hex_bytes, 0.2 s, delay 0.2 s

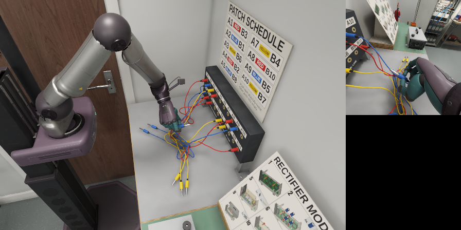R 24 691 644, 45 89 -3, -5 0 -100, 2, tips 18 35 106, 19 58 107, 6 45 63, -10 43 56, -22 42 51. Base. Camera 836, -1 69 73, 100 1 0

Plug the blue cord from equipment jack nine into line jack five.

89F7548A9829808763FFF800800800800800800800800800800800800800800800800800800
